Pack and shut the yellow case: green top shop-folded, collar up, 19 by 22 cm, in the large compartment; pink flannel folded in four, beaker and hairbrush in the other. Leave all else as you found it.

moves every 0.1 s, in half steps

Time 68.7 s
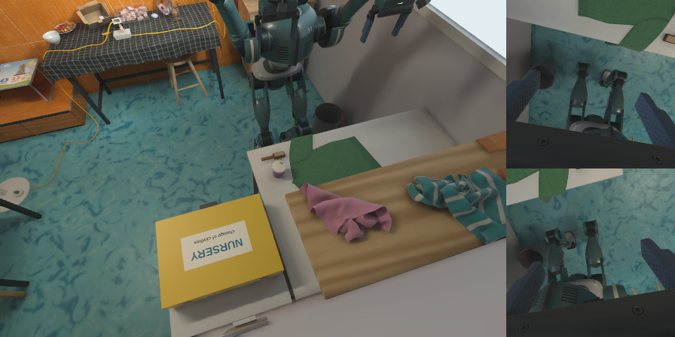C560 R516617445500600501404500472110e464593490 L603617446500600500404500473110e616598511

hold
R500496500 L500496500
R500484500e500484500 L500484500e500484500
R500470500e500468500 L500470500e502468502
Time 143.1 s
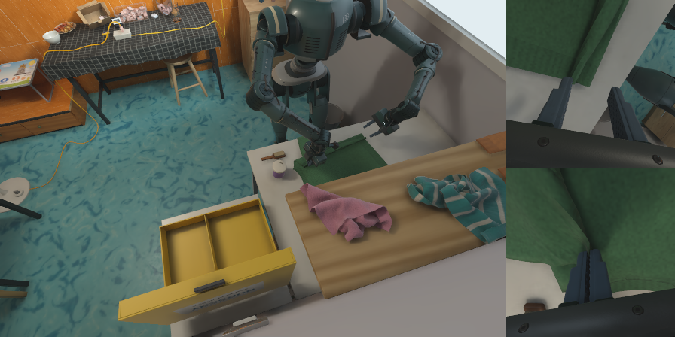C560 R561737393497600507543508410002e501644408 L631721428471593524446464576046e684658479

R500502500493500497500 L479474521484478500500
R500502500493500495500 L475474524482478501504e526480541
R500504500491500495500 L472476526482478501500e524482541
R500502500491500497500 L474478528484480500500
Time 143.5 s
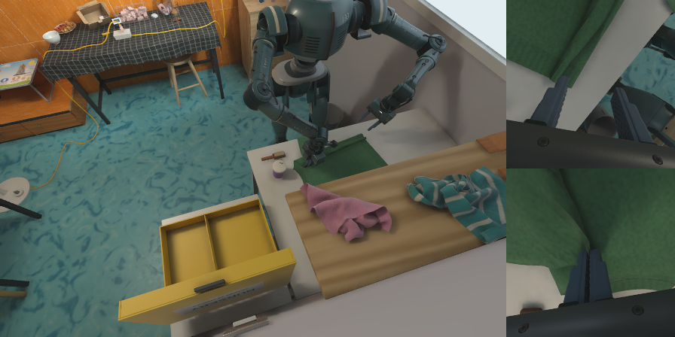C560 R561737393500600501543501410002e499644409 L626715434469595506433474570050e690655488

L485486518492488501500
hold
L498500500
hold
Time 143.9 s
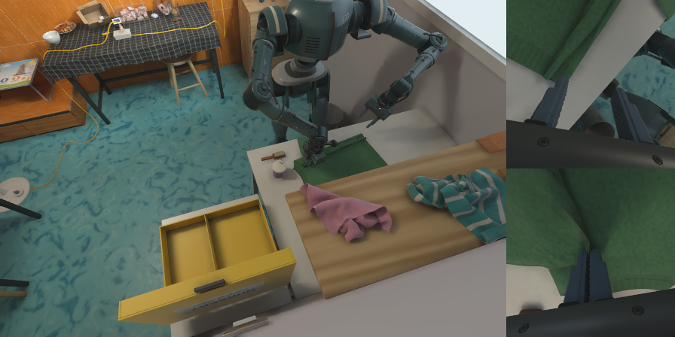C560 R561737393500600500543500410002e499643409 L624714435468595502431475568050e691654491

hold
hold
R501502496 B499500500
R501502492 B497500500
R502500490 B495500500
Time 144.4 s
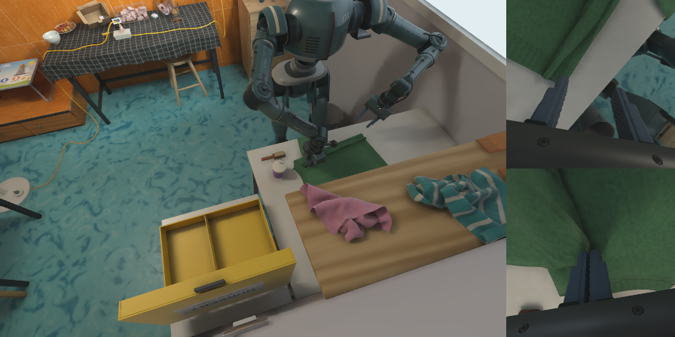C560 R561738393500600501543501410002e499644409 L624714436468595503431475568050e691654491

R504498487 B493500500
R506500483 B491500500
R505500479 B489500500
R507500477 B488501500
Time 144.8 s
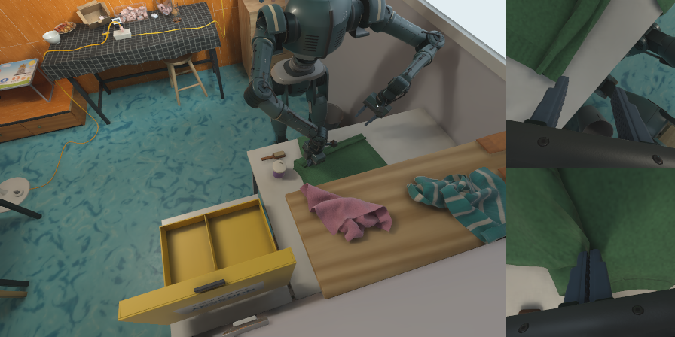C560 R561737393500600501543501410002e499644413 L623714439468595503431475568050e690654495

R508500473e518498497 B487501500
R508500471 B486500500
R508500471 B485500500
R508500471 B484500500
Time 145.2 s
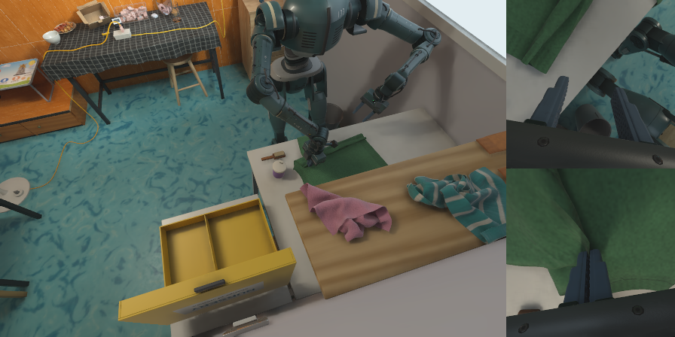C560 R561737393500600501543501410002e502645418 L622714445468595503431475568050e688654501

R510500470 B484500500
R508500471 B485500500
R506502471 B486500499
R508500473 B486500499
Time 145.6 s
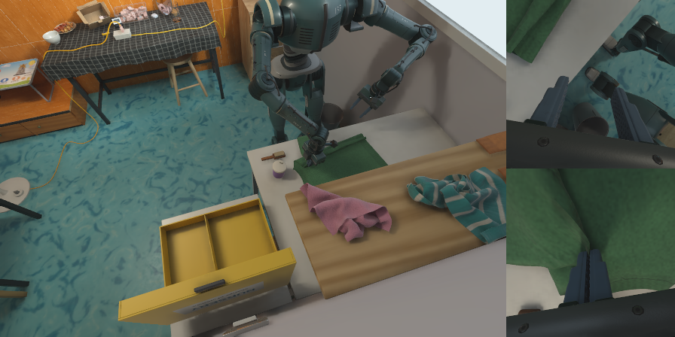C560 R561737393500600501543501410002e504647425 L620714452468595503431475568050e686654507

R508500474498500500500 B487500500
R507500477 B488500500
R505500479 B489500500
R504500483 B491500500
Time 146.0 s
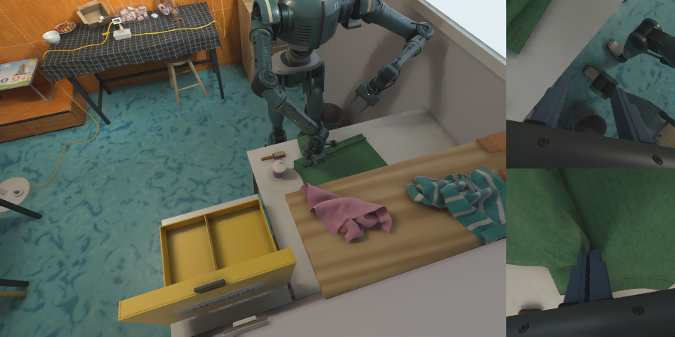C560 R561737393500600500543500410002e506648431 L618714457468595503431475568050e685654513

R504500487 B493500500
R502502490 B495500500
R501502494
hold
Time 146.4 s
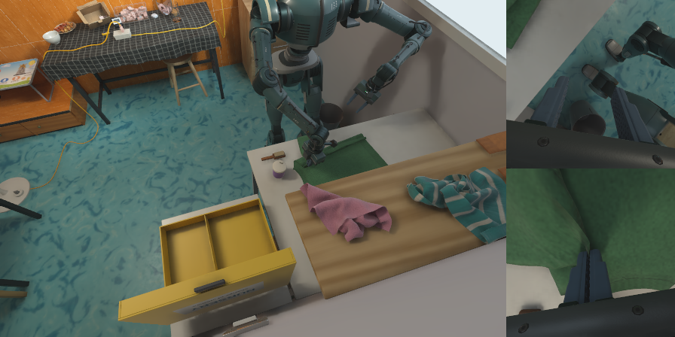C560 R561737393500600500543500410002e507649433 L618714460468595503431475568050e684654515

hold
hold
hold
L475514510492492501506
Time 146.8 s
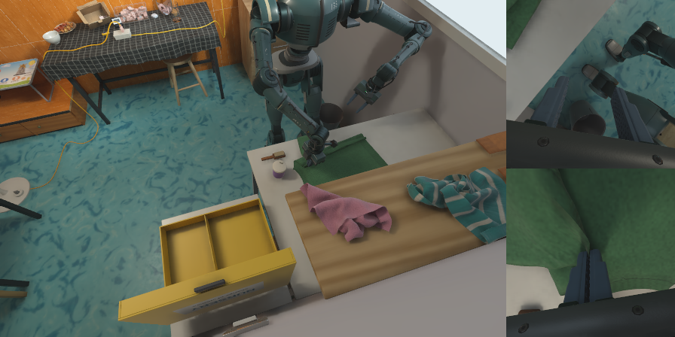C560 R561737393500600500543500410002e507649433 L618714459468595503431475568050e684654515

L452530519482484503512
L445536522478482503500
L446536518478482503506
L445538512480482503500
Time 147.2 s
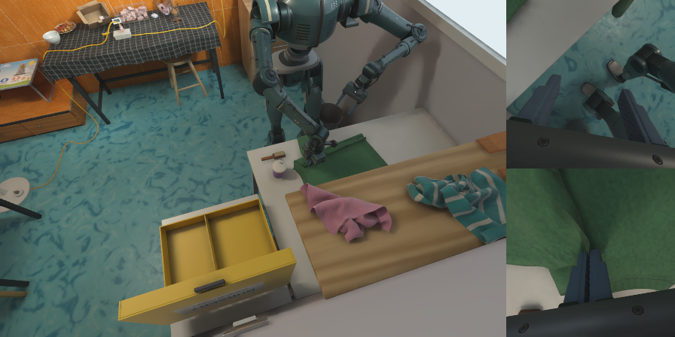C560 R561737393500600500543500410002e507649433 L606721464467593485423483562068e683660518

L445540510480482503506
L446542506478482503500
L450544501478482503506
L451544495478482503500
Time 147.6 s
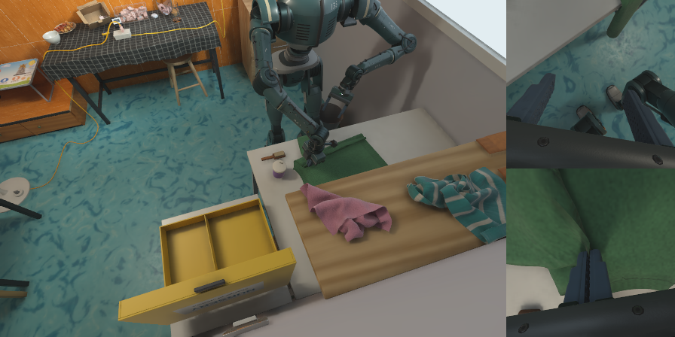C560 R561737393500600500543500410002e507649433 L594731465469589466415490552080e677672519

L452546491478484503500
L452548489480484503500
L454550487482484503500
L453554483482486501500
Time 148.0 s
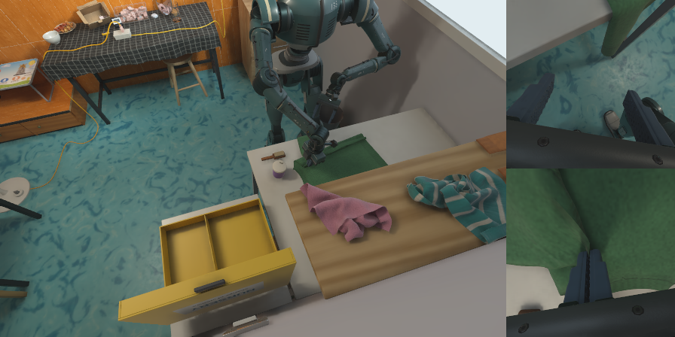C560 R561737393500600500543500410002e507649433 L584741463472582450409495542080e667686522

L455556480482486501500e441554509
L454558478482484503500e437550511
L454560476482484503500e431548514
L454562475482486503500
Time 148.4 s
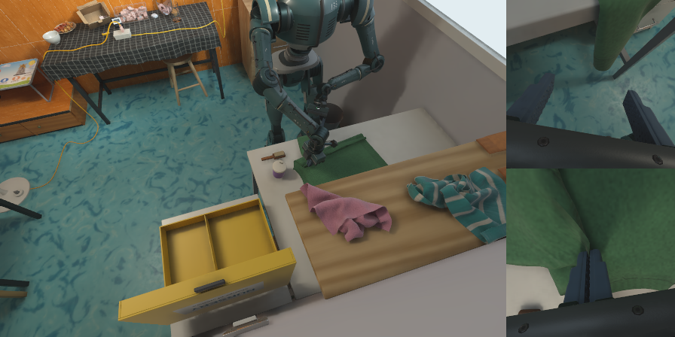C560 R561737393500600500543500410002e507649433 L573755458478574436405499531080e652698524

L459560472482488503500
L477536483490492501500
L493510495
hold
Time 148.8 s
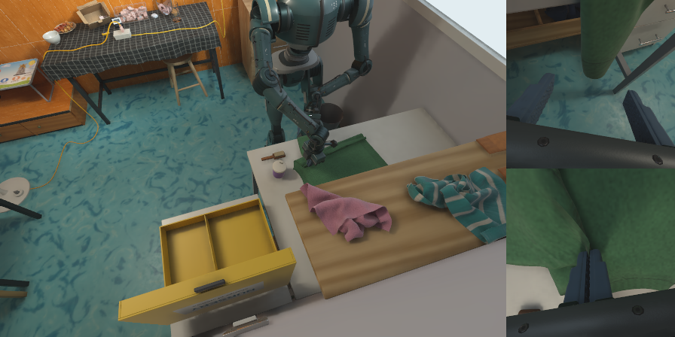C560 R561737393500600500543500410002e507649433 L567763455481568429403500526080e642703526

hold
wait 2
L501500496
hold
hold
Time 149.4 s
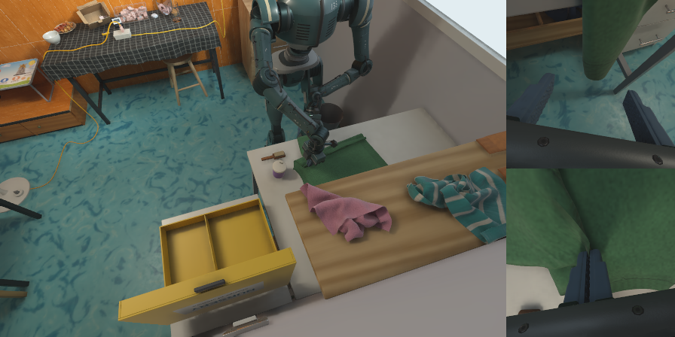C560 R561737393500600500543500410002e507649433 L567763454481568430403500526080e642703526

hold
L490518475
L483534452
L480534448
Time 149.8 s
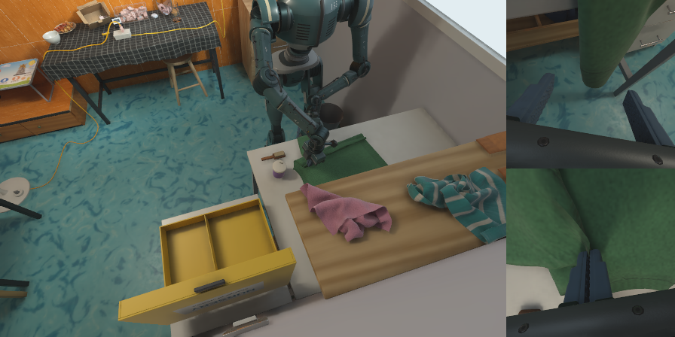C560 R561737393500600500543500410002e507649433 L566767449481568429403500525080e638704523

L484528460e467502468
L490518473e478500477
L494512485e486500488
L497506492e493500493
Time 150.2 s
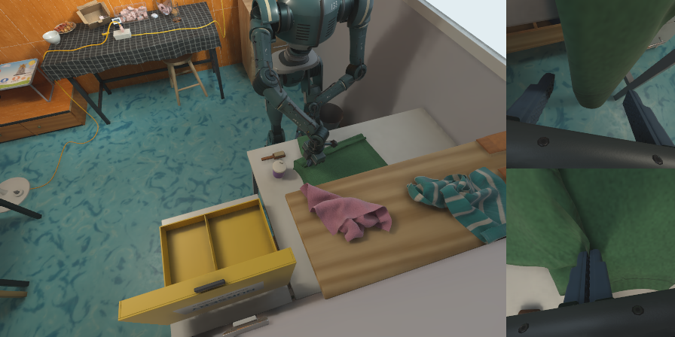C560 R561737393500600500543500410002e507649433 L563771442481568430403500526080e632704518

hold
hold
L500500500500500500460
L500500500500500500460
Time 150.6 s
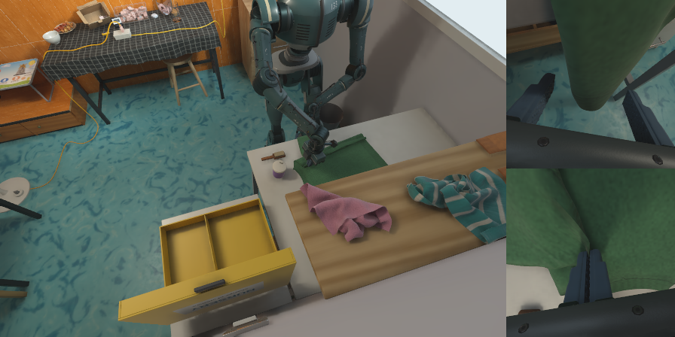C560 R561737393500600500543500410002e507649433 L563771442481568430403500526075e632704517

L500500500500500500460
L500500500500500500460
L500500500500500500460
L500500500500500500460
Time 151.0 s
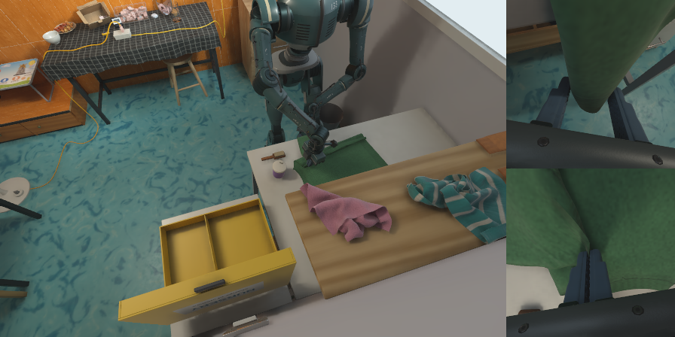C560 R561737393500600500543500410002e507649433 L563771442481568430403500526039e632704517

L500500500500500500460
L500500500500500500490
L500500500500500500490
L500500500500500500490
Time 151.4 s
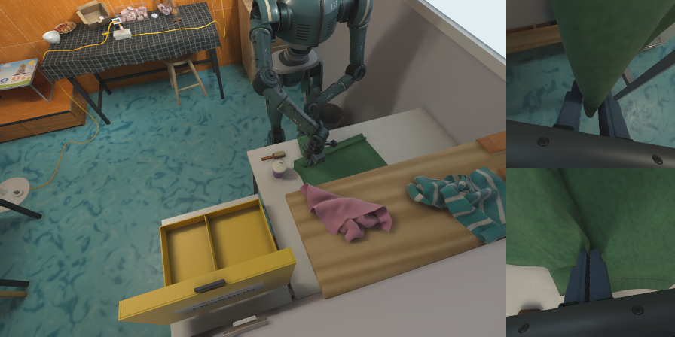C560 R561737393500600500543500410002e507649433 L563771442481568430403500526014e632704517

L500500500500500500491
L500500500500500500493
hold
L500500500500500500495
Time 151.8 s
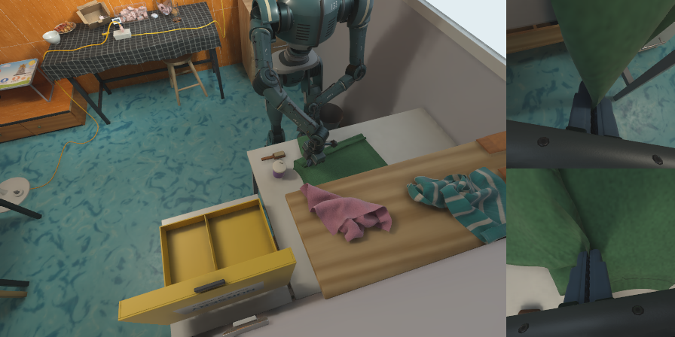C560 R561737393500600500543500410002e507649433 L563771442481568430403500526003e632704517

hold
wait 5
L500502502
L498502502
hold
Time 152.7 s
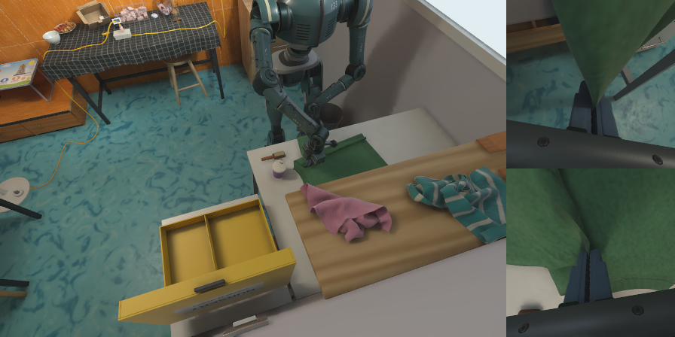C560 R561737393500600500543500410002e507649433 L563772442481568430403500526003e632704518

hold
hold
L512480527
L526462551
L530456554
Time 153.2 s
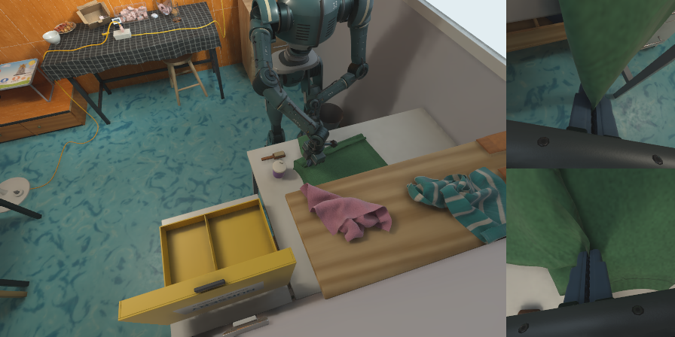C560 R561737393500600500543500410002e507649433 L565767448481568430403500526003e637704522

L527454545
L525452531505506495500e549480503
L526452522511514490500
L525450517514518488500
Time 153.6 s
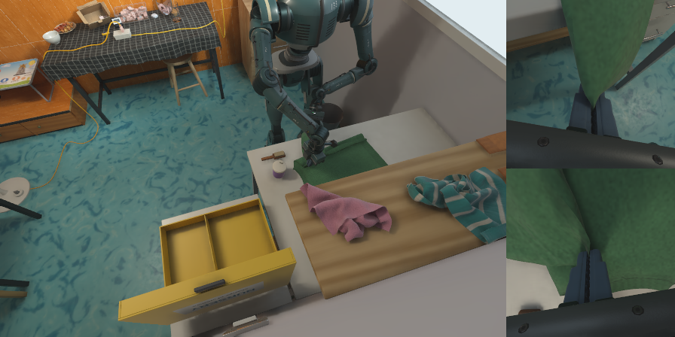C560 R561737393500600500543500410002e507649433 L571757455480572433405502531003e649700524

L522448515514518488500
L522448511514518488500
L524446509514518488500
L525442504514518488500
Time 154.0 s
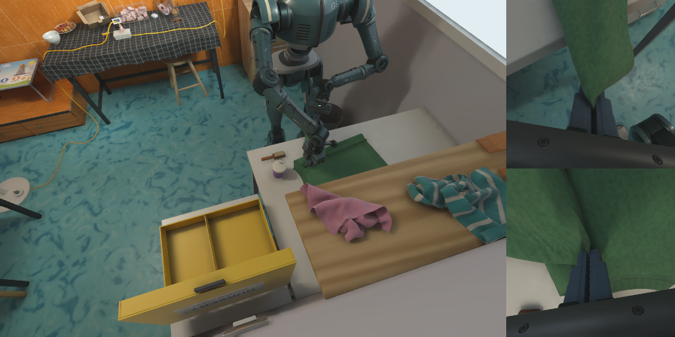C560 R561737393500600500543500410002e507649433 L576745458479580445410506544003e657693518

L529438502514518488500e534456459
L532436495514518488500e532452457
L531436493514518488500e529452461
L533442491514516488500e525452464
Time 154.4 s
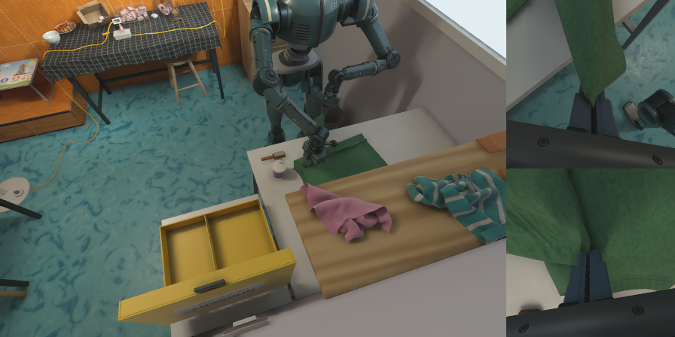C560 R561737393500600500543500410002e507649433 L583731457479588457418509557003e665683509

L535450489514516488500
L538458484513516490500
L539464480511514490500
L543468473511514490500
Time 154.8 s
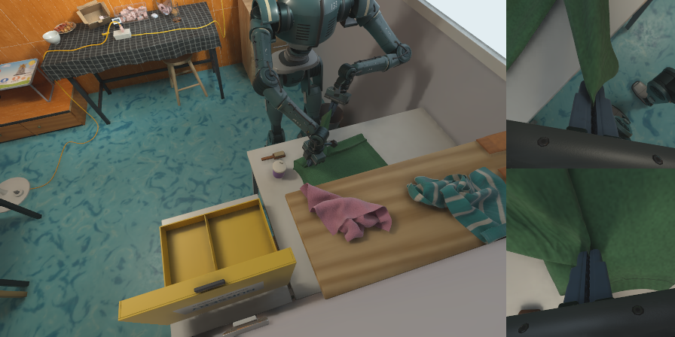C560 R561737393500600500543500410002e507649433 L591721454482593468426509567003e670673504

L546472469511514492500
L547474463511512492500
L549478460511512490500
L546484459511514490500
